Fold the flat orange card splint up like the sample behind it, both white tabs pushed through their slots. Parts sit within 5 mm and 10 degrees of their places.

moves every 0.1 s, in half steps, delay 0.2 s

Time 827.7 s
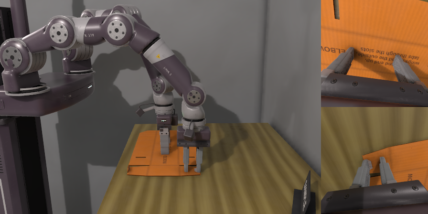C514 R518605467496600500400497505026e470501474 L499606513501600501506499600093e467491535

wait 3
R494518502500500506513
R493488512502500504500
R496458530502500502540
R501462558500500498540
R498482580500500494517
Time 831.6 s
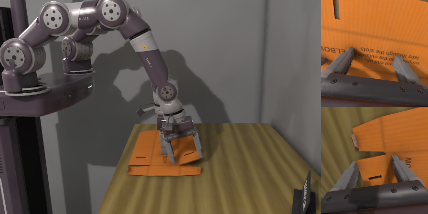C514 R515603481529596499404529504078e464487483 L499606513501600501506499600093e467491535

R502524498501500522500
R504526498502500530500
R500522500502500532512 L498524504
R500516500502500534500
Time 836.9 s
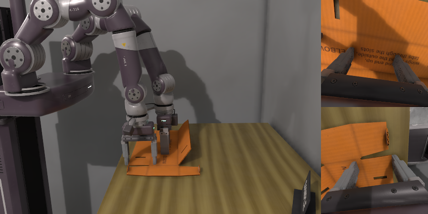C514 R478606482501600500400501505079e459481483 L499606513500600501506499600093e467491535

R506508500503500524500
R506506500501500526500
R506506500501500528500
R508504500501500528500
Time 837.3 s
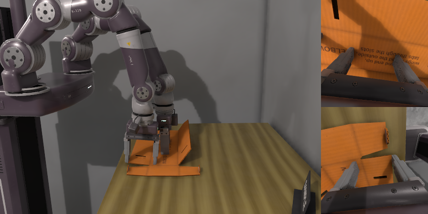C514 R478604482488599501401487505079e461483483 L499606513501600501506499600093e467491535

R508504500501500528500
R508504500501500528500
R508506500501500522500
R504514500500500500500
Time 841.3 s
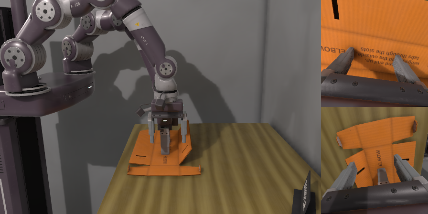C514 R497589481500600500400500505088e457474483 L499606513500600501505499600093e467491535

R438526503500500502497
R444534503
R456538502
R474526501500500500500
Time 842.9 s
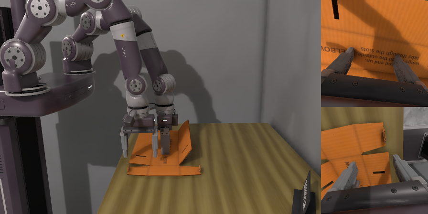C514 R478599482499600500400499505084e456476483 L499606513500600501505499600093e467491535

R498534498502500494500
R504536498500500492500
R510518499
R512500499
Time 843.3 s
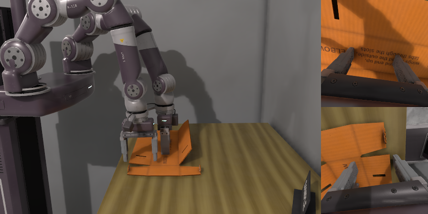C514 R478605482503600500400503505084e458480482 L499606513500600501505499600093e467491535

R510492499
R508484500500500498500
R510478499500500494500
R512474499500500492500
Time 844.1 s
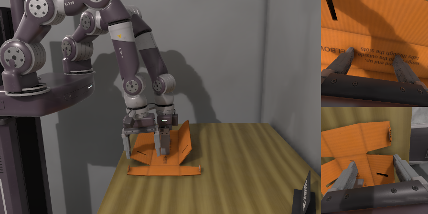C514 R481598482508600500400508505086e455474483 L499606513500600501505499600093e467491535

R532468498
R540470498
R546476496500500500500
R552482495500500504500
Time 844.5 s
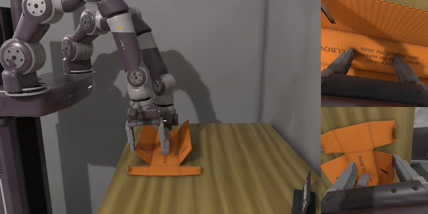C514 R487591482508600500400508505086e453471483 L499606513500600501505499600093e467491535

R558490495500500504500
R560498495500500504500
R558506497500500506500
R552510497500500506500
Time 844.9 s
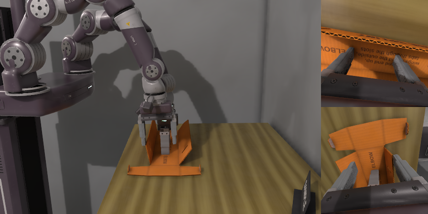C514 R496589481503600500400503505085e457473482 L499606513500600501505499600093e467491535

R542512498500500502500
R528498499500500500500
R516472499
R512464499
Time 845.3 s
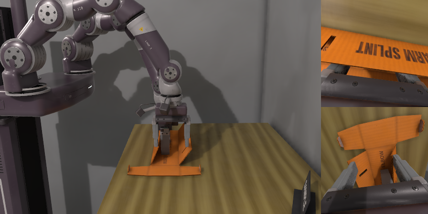C514 R503590481497600501400497505086e461479482 L499606513500600501505499600093e467491535

R502482500
hold
hold
hold
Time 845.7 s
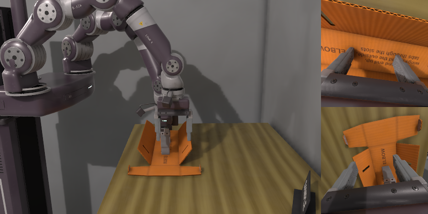C514 R505586481499600501400499505084e460476482 L499606513500600501505499600093e467491535

R483504483500526500504 L494504504
R464508466500550500507 L494482506504502500500
R458510460502560502500 L492452504504508500500
R458508468502558502500 L490428503502516498493
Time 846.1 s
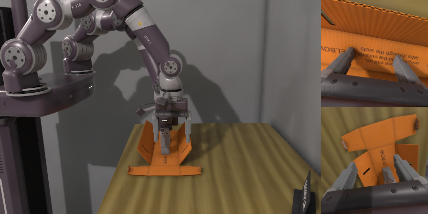C514 R500587476499600501404498529091e458475480 L499603513500600502507498600094e467489536

R467510476500558502500 L482428505500536500500
R477514483500560502503 L476438507500558500492
R485518489500558502500 L470458510502580500500
R490518493500558502500 L464476510502594502492
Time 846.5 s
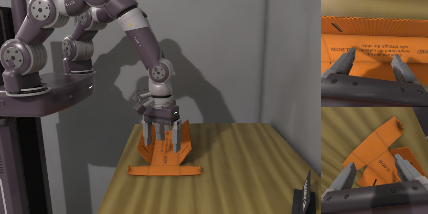C514 R495589471498600503423497564094e456474476 L496590514501600501532498595079e461477539

R494518496500558500500 L461488512500598502500
R498518500500558500500 L463496512500596502493
R498518502500558502500 L462500510500594502500
R498518502502558502500 L466500510500586502496
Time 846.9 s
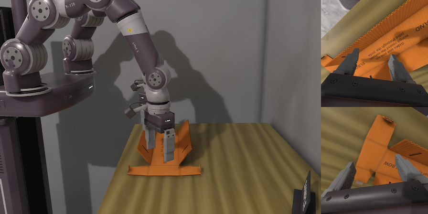C514 R493594470498600503463496593094e458477474 L487587516501600501591499542064e457471540

R498520500502558500500 L472502507500570500500
R498518500500554500500 L480504505500552500500
R500510502500534500500 L490502505500526500500
R500502502 L496500504500508500500
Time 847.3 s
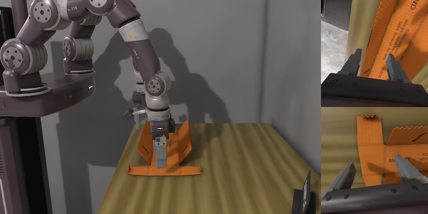C514 R493598470499600504500496600094e459480474 L482588517500600500600500498060e454470540

hold
hold
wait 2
R496498502
R496496502 L496498502
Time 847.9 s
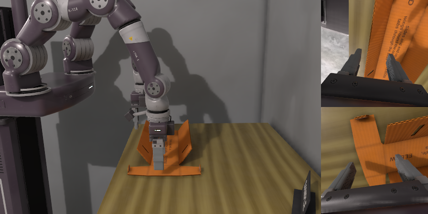C514 R493599470499600504505496600094e459480473 L482588517500600500600500495060e454470540

hold
R498498502
hold
hold
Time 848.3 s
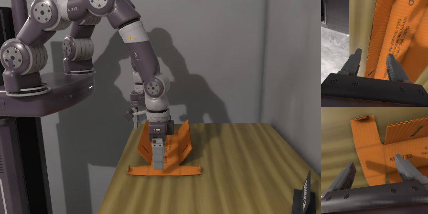C514 R493598470499600504505496600094e459480474 L482588517500600500600500495060e454470540

R498502502 L500532504
R496506502 L502566506
R498508502 L504574504500500500500
R498508502 L502566502
R496508502 L498548502
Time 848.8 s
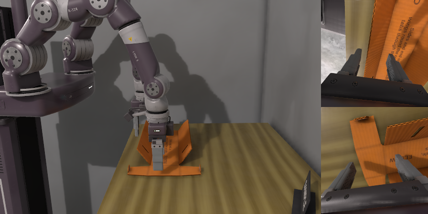C514 R493600470499600504505496600094e460481474 L482599518500600500600500495060e459478537

R496508502 L498528502500500500484
R498508502 L506512500
R498508504 L512504501498500498474
R500508502 L514504501
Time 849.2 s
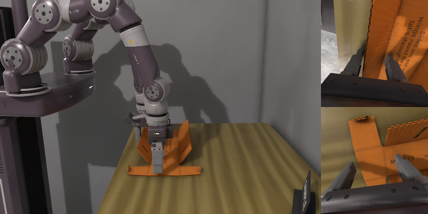C514 R492602470499600504505496600094e460482474 L483606518500600500600500495034e461484535

R500506502 L514504501500500502483
R498508502 L516504501
R496508502 L512504501500500502494
R498510502 L510504501500500500494
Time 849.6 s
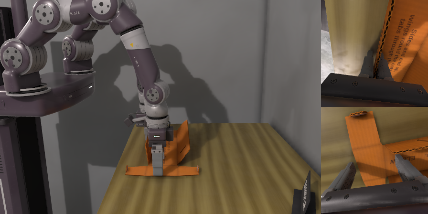C514 R492604471499600504505496600094e461484474 L486606518500600500600500495012e463485536

R500512502 L508504502
R500508508
R501502514
R501496514
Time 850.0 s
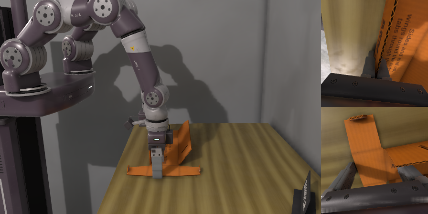C514 R492606471499600504505496600094e462486474 L488606518501600500600499495007e463485536

R501488510 L500506502
R500478508
R499470510502500500496
R499466514 L500508500
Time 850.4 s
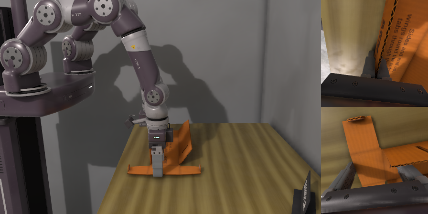C514 R492604472499600504505496600094e461484475 L488606518500600500600500495007e463485537

R499464516502500502487 L500510500
R499466518
R499472524504500500488
R499474526
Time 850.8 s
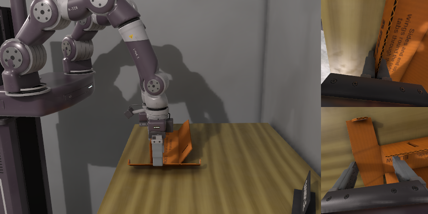C514 R493596474499600503505497600082e459478477 L488606518501600500600499495007e464485537

R499478528504500500489
R501480528
R502484530502500502492
R502488530
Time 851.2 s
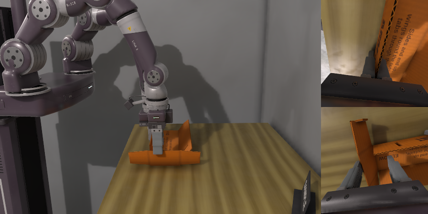C514 R493591479499600504505496600060e457474480 L488606518501600500600499495007e464485537

R501490526500498500500
R494484498500486498500
R486480469500472498500
R482488455500466500500
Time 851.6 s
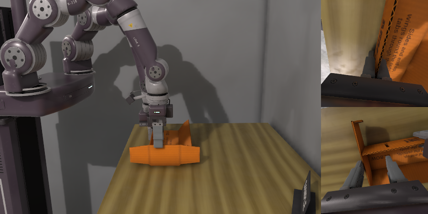C514 R492588483499600504501496600052e455472482 L488606518501600500600499495007e463485536

R484500453498466500503
R482506453498466500500
R482506455498466500500
R484508453496466500500
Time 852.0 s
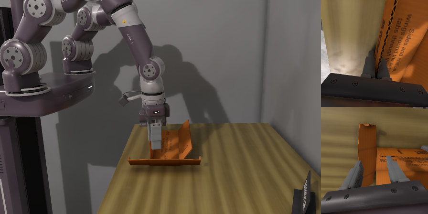C514 R488588471499600503472496596055e453471476 L488606518501600500600499495007e464485537

R484508453496466500500
R484508455498466500500
R484510455498466498500
R484510453496466498500
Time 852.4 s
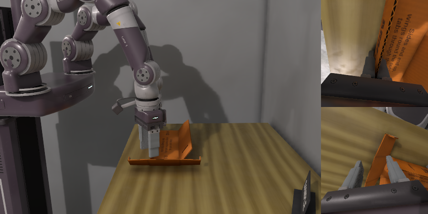C514 R485589462498600502450497587055e452472470 L488606518501600500600499495007e464485537

R484510457496468500500
R489506475498480500500
hold
L498510498
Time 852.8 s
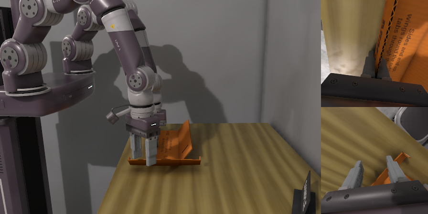C514 R482592454499600500433499574055e451473465 L488606518501600500600499495007e464485537

hold
hold
hold
R500500498
hold
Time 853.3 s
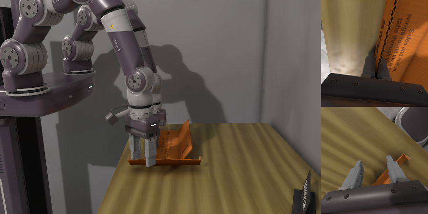C514 R482591454499600500433499574055e451473465 L488606518501600500600499495007e463485537

hold
hold
R502528500
R504552502
R503538514
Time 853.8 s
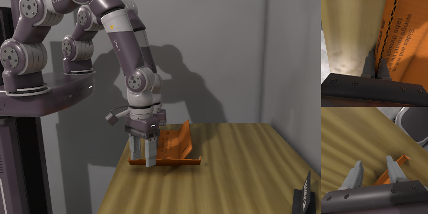C514 R482592454499600500433499574055e453475464 L488606518501600500600499495007e463485536

R503508528
R500488534
R500482534500500500503
R500486536500500500503
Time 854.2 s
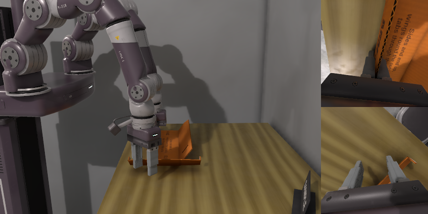C514 R483598457499600500433499574054e455477467 L488606518501600500600499495007e464485537

R502486536500500500500
R502488536
R502492536
R498498532
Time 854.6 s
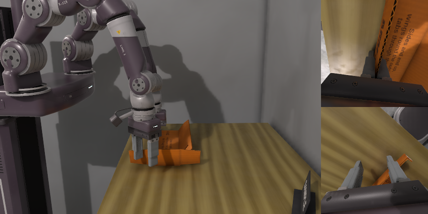C514 R483595465499600500433499574057e454474472 L488606518501600500600499495007e463485536

R496504530
R494504532
R494502536
R500498536
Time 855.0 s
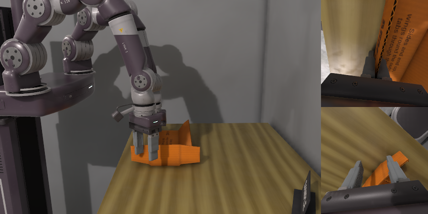C514 R483595472499600500433500574056e454474477 L488606518501600500600499495007e463485537

R506498532
R511498523
R513498515
R517498509
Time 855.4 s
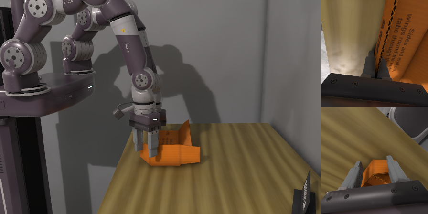C514 R483595479499600499432499574057e455474481 L488606518501600500600499495007e463485536

R520500503
R520500501
R520500499
R514498499
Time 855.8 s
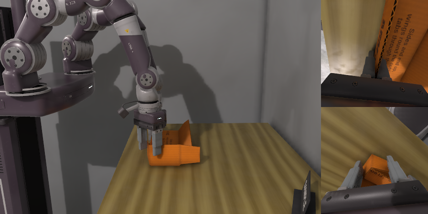C514 R487595480498600500432499574058e456475482 L488606518500600500600500495007e464486536

hold
hold
hold
R498482492500502498504 L494476500500500500517
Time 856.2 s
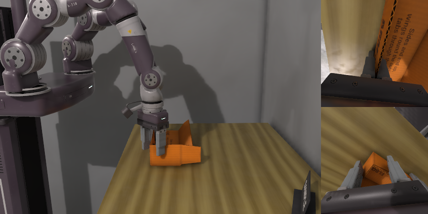C514 R488595480498600500432499573058e457476482 L489606518500600500600500495007e464486537

R491464486500502498505 L494444500
R489452491 L496422500
R500452498500500500504 L498420502500502500504
R520468501 L512428501
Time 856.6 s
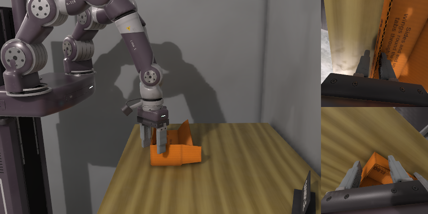C514 R488590478499600500432499574063e453470481 L488598518500600500600500496024e460478539

R540484502500500500505 L530440500500500500508
R550494503 L554464497
R550498503500500500504 L570488496500500500509
R548500501 L574500498
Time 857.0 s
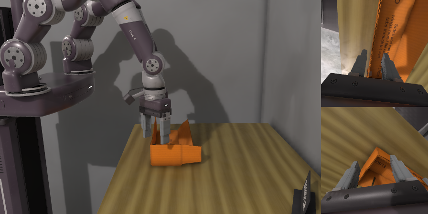C514 R494584478499600500432499574072e454471481 L493584518500600500600500495036e459471543

R546500502500500500504 L574504498500500500515
R544504502 L574514496
R538508502 L566524497
R522508501 L538518498
